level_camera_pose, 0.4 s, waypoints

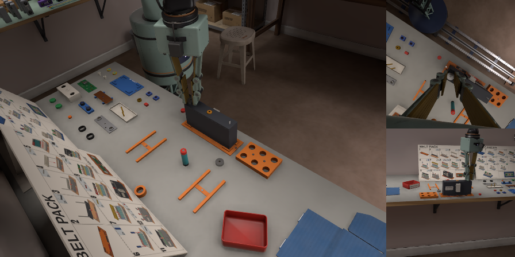R -54 484 630, 0 100 0, 94 0 -33, 22. Base. Camera 606, -7 71 70, 100 9 0
R486621407500600500594500467022 B500500500

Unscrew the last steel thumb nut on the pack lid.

R486621407500600500599500484037
